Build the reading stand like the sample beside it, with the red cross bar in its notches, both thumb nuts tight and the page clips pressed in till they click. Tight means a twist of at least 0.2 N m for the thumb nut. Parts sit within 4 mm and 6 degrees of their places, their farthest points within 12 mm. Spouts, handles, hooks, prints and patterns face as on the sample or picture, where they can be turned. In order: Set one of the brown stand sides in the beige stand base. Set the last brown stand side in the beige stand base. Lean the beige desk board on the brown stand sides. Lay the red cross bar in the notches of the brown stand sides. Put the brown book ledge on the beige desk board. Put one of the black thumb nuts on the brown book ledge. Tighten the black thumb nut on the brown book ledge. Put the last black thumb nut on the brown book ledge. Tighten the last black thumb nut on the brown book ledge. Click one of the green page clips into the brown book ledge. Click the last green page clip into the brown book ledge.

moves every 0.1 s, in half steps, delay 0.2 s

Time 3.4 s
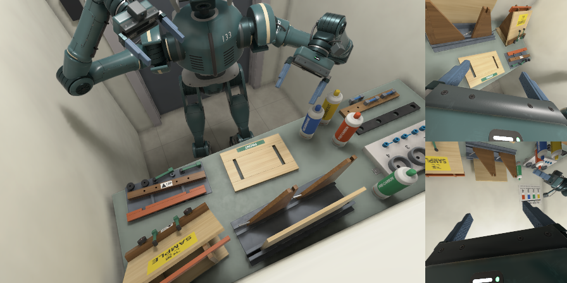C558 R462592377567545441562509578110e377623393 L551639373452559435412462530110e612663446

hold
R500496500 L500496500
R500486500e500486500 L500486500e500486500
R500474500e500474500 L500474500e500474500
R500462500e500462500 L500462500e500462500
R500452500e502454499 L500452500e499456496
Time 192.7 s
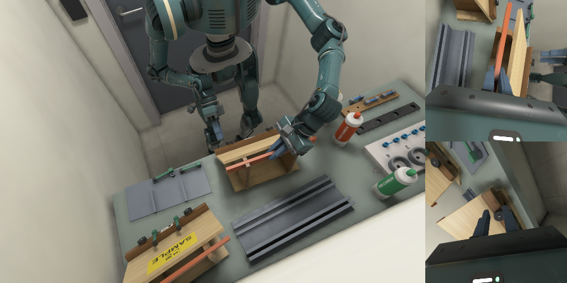C558 R486690368524566429507571570028e420676454 L529664334445581482469500595009e581622416

R435506470528484522500e458480422
R437506469528484522500e463476423
R435504467529484521500
R437504466529484521500
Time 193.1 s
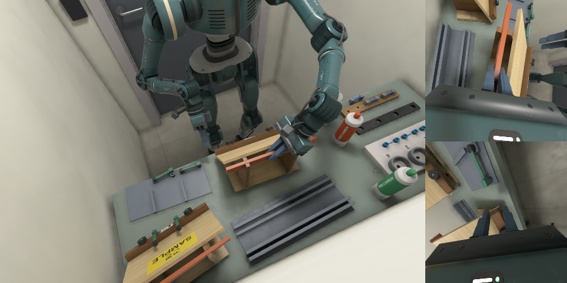C558 R473691361519582446489557582028e410672438 L529664334445581482469500595009e581622416

R439504465530484518500
R440504464530484518500
R439502465530482518500
R439502465530482515500
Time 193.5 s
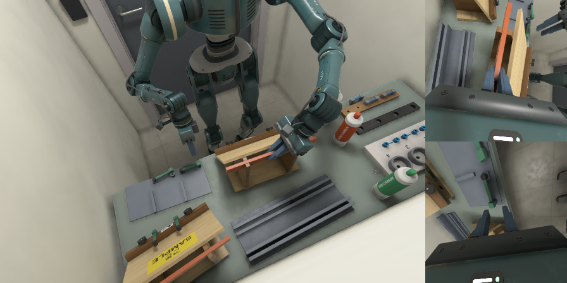C558 R460692354512593466472536589028e406667424 L529664334445581482469500595009e581622416

R440502466529482514500e483460441
R441502468529482514500e476446441
R442502473528484512500e471438445
R450506477520490508500e472446461
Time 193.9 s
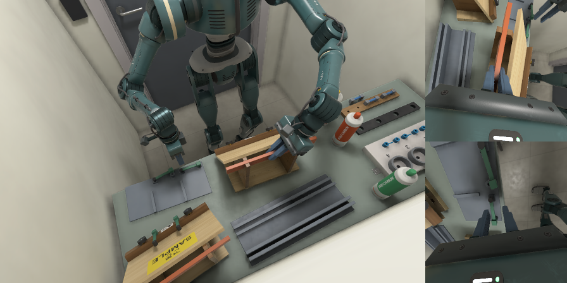C558 R448692347505599488457513590028e402658411 L529664334445581482469500595009e581622416

R460512482512494504500e482468481
R479518491506496501500
R493522497
R500518500
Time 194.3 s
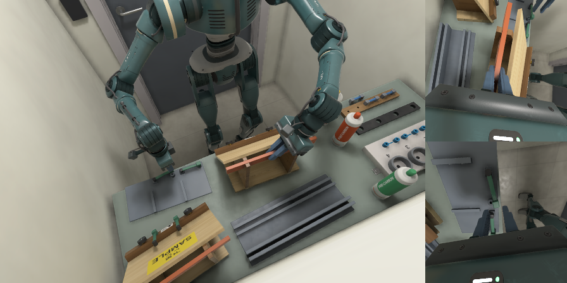C558 R439694343502600499452502588028e398651406 L529664334445581482469500595009e581622416

hold
hold
hold
R500514500498502501500
R500530500498504501500
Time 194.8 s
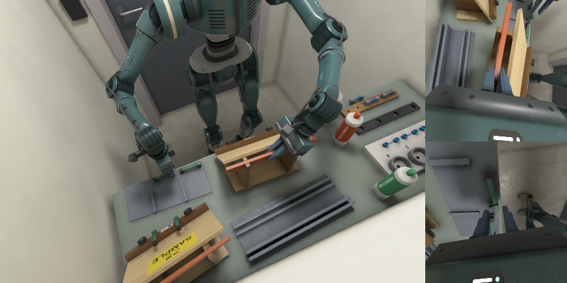C558 R439696343502600499452502588028e399651406 L529664334445581482469500595009e581622416

R503536500
R503530500
R500518500
hold
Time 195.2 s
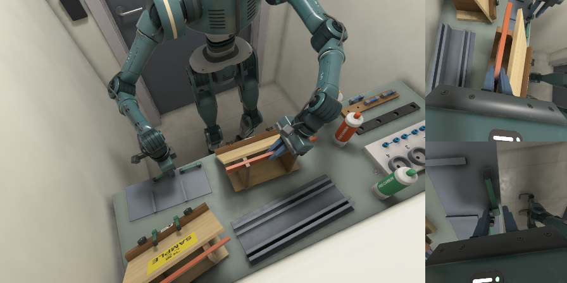C558 R440703343502600498453502588028e400653408 L529664334445581482469500595009e581622416

hold
R500500500498500501472
hold
R500500500500500500500
